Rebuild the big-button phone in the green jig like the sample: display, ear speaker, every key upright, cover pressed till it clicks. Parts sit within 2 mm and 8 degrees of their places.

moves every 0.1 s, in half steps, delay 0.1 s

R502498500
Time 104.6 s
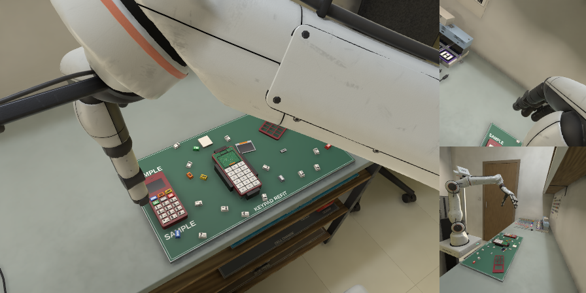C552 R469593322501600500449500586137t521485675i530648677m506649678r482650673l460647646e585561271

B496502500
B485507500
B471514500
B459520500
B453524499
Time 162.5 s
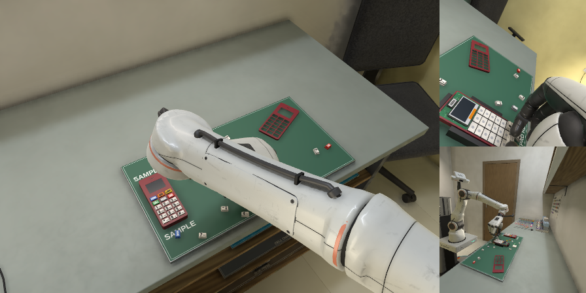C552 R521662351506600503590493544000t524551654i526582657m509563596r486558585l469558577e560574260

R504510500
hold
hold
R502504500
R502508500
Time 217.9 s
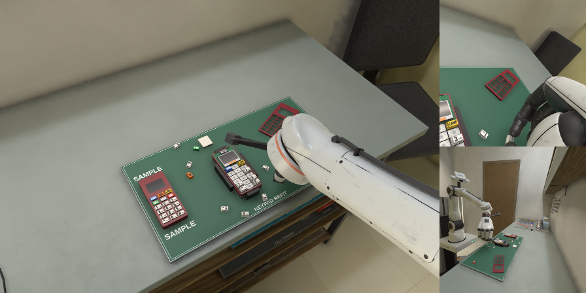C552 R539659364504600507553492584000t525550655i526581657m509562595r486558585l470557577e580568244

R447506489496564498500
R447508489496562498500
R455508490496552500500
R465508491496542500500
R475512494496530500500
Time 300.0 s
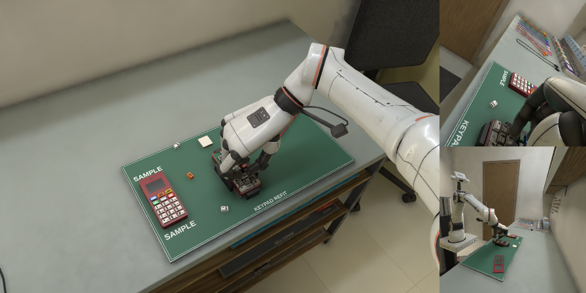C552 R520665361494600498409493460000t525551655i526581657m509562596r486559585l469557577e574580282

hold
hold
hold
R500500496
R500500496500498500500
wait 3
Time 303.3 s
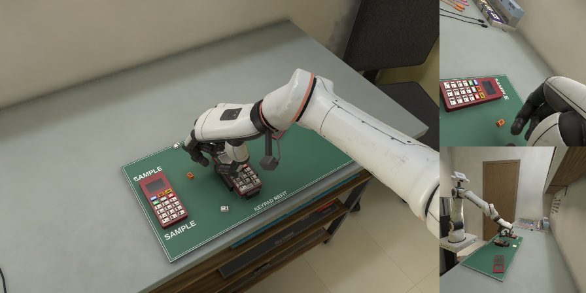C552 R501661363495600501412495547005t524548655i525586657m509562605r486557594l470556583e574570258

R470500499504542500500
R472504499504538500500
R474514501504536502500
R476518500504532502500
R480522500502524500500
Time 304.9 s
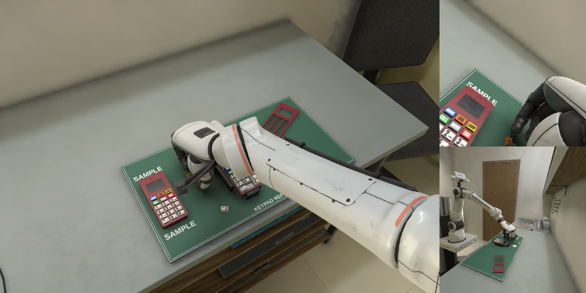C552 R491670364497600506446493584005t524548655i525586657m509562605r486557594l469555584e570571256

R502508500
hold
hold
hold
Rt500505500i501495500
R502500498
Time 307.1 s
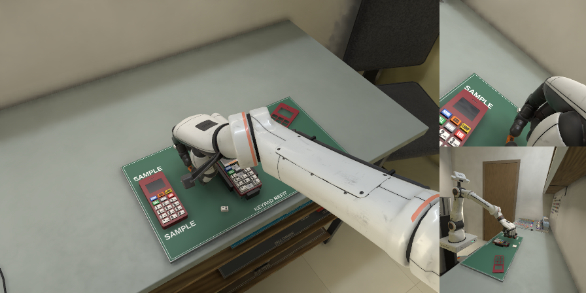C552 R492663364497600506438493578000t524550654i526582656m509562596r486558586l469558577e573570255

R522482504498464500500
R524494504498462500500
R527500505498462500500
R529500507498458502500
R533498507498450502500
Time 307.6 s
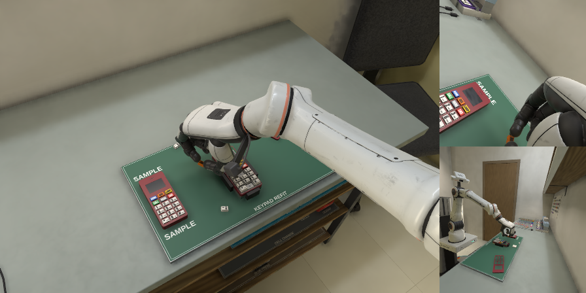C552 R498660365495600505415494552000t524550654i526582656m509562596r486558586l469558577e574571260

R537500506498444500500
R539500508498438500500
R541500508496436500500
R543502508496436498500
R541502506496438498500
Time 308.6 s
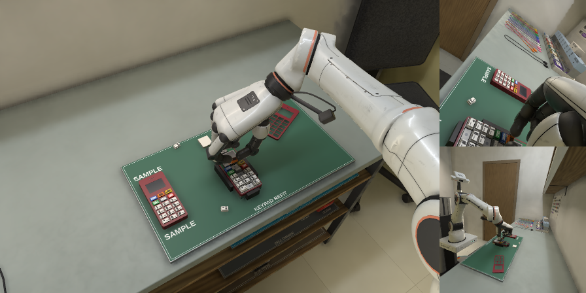C552 R515662368493600498408493461000t524550654i526582656m509562596r486558586l469558577e571584289

R504516500498496498500
hold
hold
hold
hold
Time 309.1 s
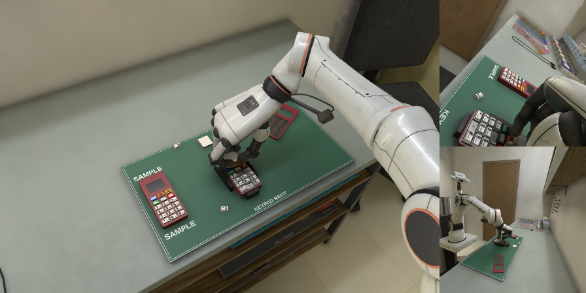C552 R515664368494600497409493458000t524550654i526582656m509562596r486558586l469558577e571585290

R502500496
hold
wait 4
Rt500501500i500499500
Rt499500500i500499500
Rt500499500i500501500
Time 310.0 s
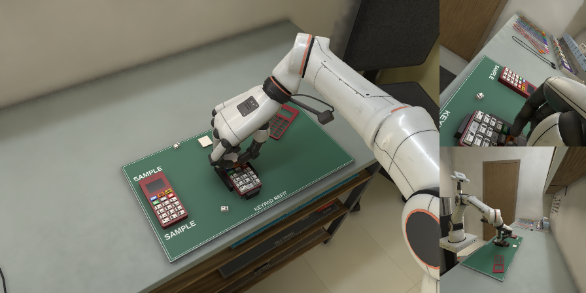C552 R516665368494600497409493458000t524550655i526582657m509562596r486558586l469558577e571585290

Rt500498500i500502500
Rm500500501r500500501l500500501
Rm500500503r500500503l500499502
Rm500500507r500498504
R502492500i500501500m499500507r500498504l500500502
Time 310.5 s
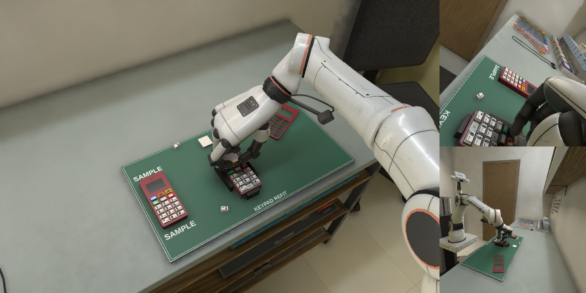C552 R516665368494600497409493458003t524549654i526584657m509562599r486557588l469557579e571585290

R502482498m499499504r500500503l500500502
R499478494m500500503r500500503l500500502
R497480488502506500500l500500502
R495488474500514500500m500501502r499500502l500500502
R494492456500522500500l501500502
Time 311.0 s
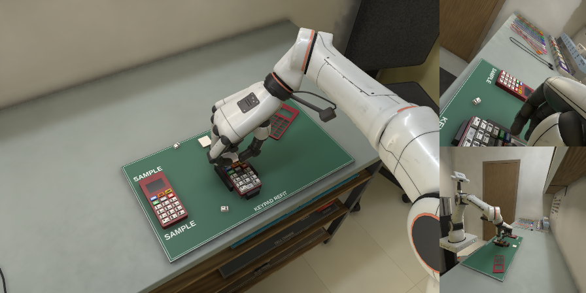C552 R515661366494600497407494463004t524548655i526585657m509562605r486556593l469557582e572582286

R490496441500532500500
R485496425502542502500l501499501
R484506423502542502500l500499501
R489518431502536502500
R491530449500528500500l501499501
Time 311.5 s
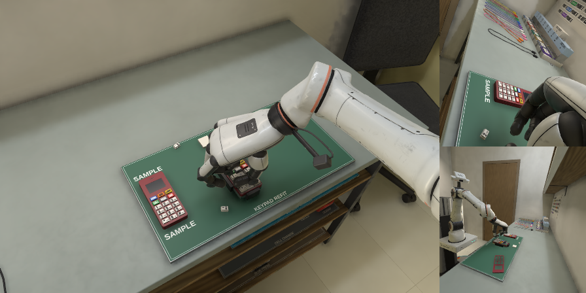C552 R511663348494600500400494496004t524548655i526585657m509562605r486557594l469556584e576571260

R494530464500520500500
R498526480500512502500
R499520488
R499512494
hold
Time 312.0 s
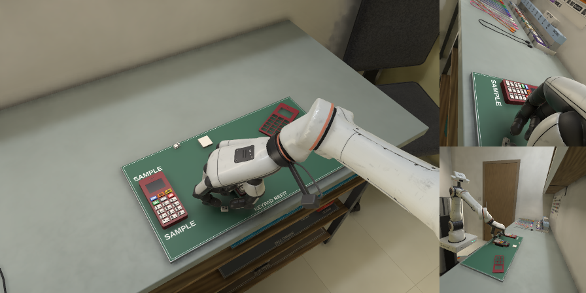C552 R510669343493600500400493507004t524548655i526585657m509562605r486557594l470555584e578569254

R502500500
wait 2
R500506500
R500512500
R502510500500502500500
R502504498
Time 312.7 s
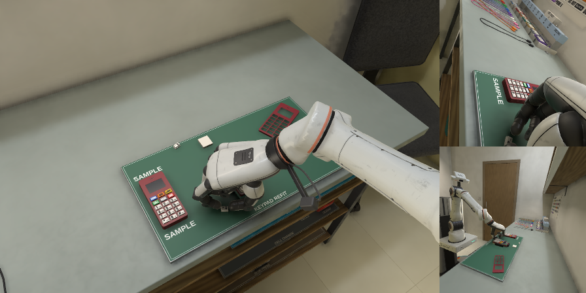C552 R510671343493600500400493506004t524548655i526585657m509562605r486557594l470555584e577570255

R502500498502500500500
hold
hold
hold
Rt500505500i500495500
hold
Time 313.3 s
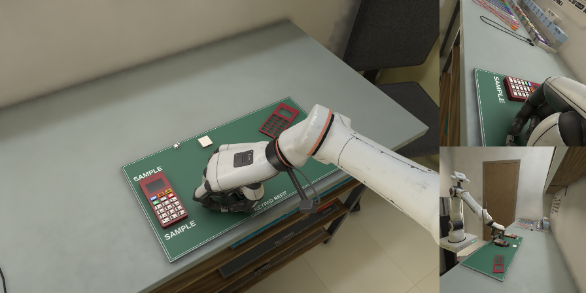C552 R510672343493600501400493507003t524549655i526584657m509562605r486557594l470555584e578570255

Ri500495500
Rt501500500i500498499
R500500500t501501499i501497498m500500497r500501497l500501498
Rm500499495r500500496l501500496
Rt500503498i500496498r500500496l501500496
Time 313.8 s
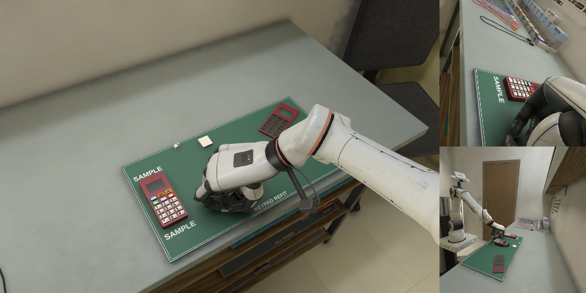C552 R510672343493600501400493507000t524551655i526582657m509562603r486557591l470556582e578570255

Rm500500495r500500496l501501496
Rr500501496
Rm500501496l500501498
hold
R502492498r500502498l500500499
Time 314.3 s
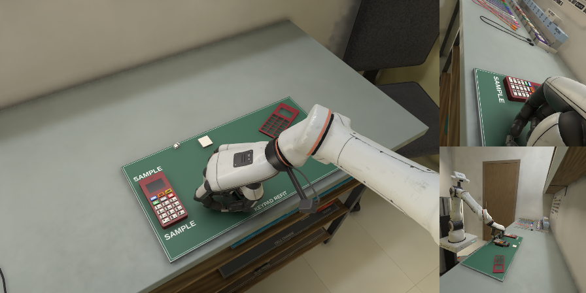C552 R510672343493600501400493507000t524550655i526581657m509562596r486557586l470557578e578570255

R502482498
R502470500500504500500
R502462502500508500500
R504458504500518500500
R505460508500530500500
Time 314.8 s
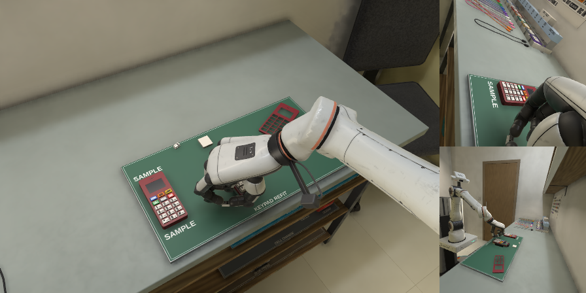C552 R511663344494600502402493517000t524550655i526581657m509562596r486559585l469557577e579569250

R507470509500544500500
R509484513500556500500
R511496513500558500500
R509500511502554500500
R507498509502548500500
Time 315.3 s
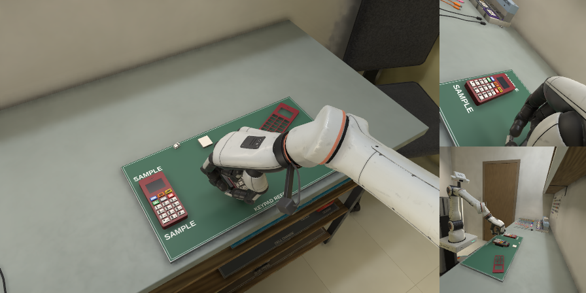C552 R513661347495600503419494558000t524550655i526581657m509562596r486559585l469557577e583568239

R507498507504544500500
R507498507504540500500
R505498508502536500500
R505500508502536498500
R505500508502536498500
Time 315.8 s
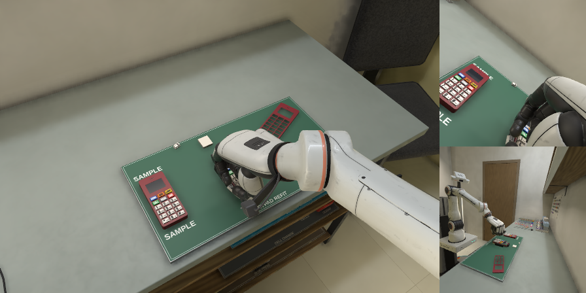C552 R514660349496600505447493584000t524550655i526581657m509562596r486559585l469557577e585568234

R505500508502534498500
R507500507500534498500
R507500509500538498500
R507500511502544498500
R505500512502548498500
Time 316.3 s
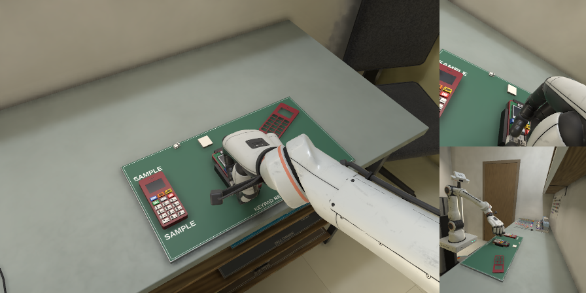C552 R516660352498600506480493598000t524550655i526581657m509562596r486559585l469557577e585568235

R507500513502556498500
R508502515500562498500
R508500515500564498500
R508500515500564496500
R508502515500564496500
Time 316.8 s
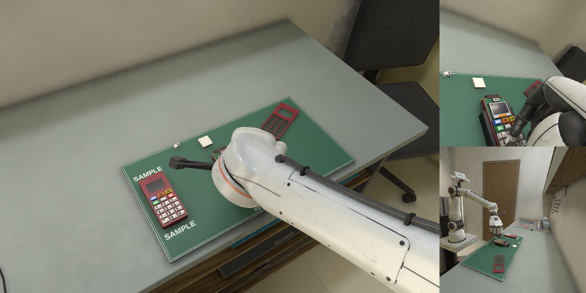C552 R518660356502600507541493591000t524550655i526581657m509562596r486559585l469557577e577568245

R508502515500564496500
R508502515498564496500
R508502515498562498500
R505504514498554498500
R505504510498546498500
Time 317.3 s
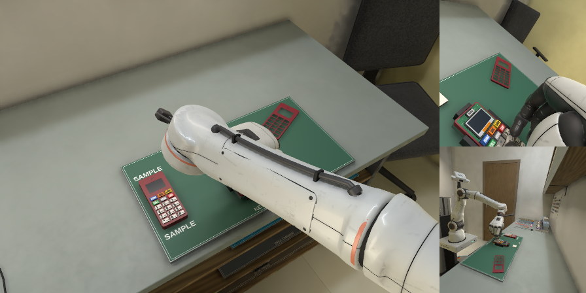C552 R519660360505600505581493559000t524550655i526581657m509562596r486559585l469557577e562573261

R505510506498532498500
R504518504498520498500
R504520502500510498500
R502516502500504498500
R502508500
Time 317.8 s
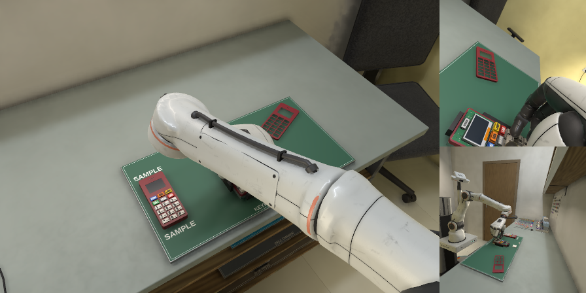C552 R520664361507600504590492543000t524550655i526581657m509562596r486559585l469557577e556577267

hold
hold
hold
R502500498500504502500
R502502498
hold
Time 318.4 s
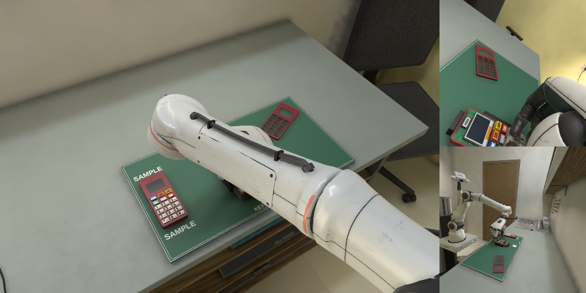C552 R520665361507600503591492542000t524550655i526581657m509562596r486559585l469557577e556577267

hold
R502498500500502500500
hold
R502500500500500500500
hold
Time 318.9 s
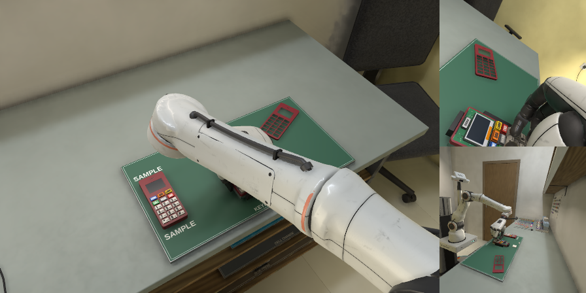C552 R520665362507600503591492541000t524550655i526581657m509562596r486559585l469557577e556577268

hold
Rt500502499i500498499
Rt500501500i500499500
Rt500499500i500501500
Rt500498500i500502500
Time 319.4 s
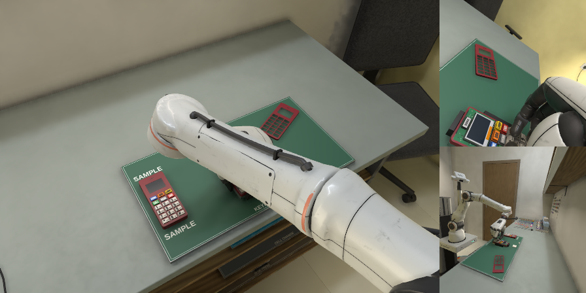C552 R520665362507600503591492541000t524550654i526582657m509562596r486559585l469557577e556577268

hold
Rt500498500
hold
hold
R502486498t500498501i499502500
R500476500
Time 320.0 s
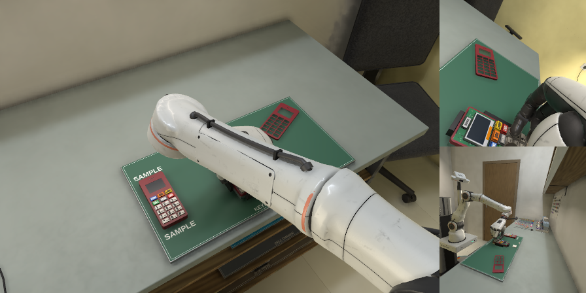C552 R520664361507600503591492541004t524548654i525584657m509562596r486559585l469557577e556577267

R492478503500498500500t500500501m500500503r500499503l500500502
R485488510500496500500t500501500m500498505l501498504
R466492521500494500500m500500507r500501505l501499506
R447492533500490500500m500499504r500500503l501499504
R426494544500486500500m500500503r500500503
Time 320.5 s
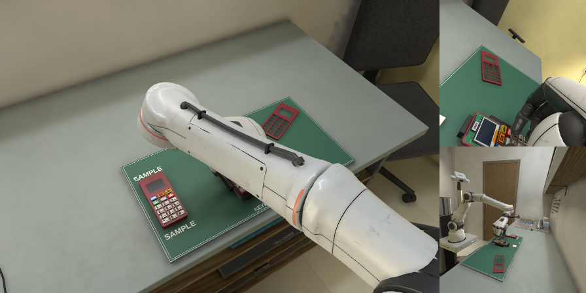C552 R512660366507600503589492546004t524548655i525586657m509561602r486559590l470555583e551580271

R415496551500484502500m500501503r500499502l500500502
R407498555502482502500r500499502
R409502555502482502500r500499502
R422514546502484502500
R436526541502486502500
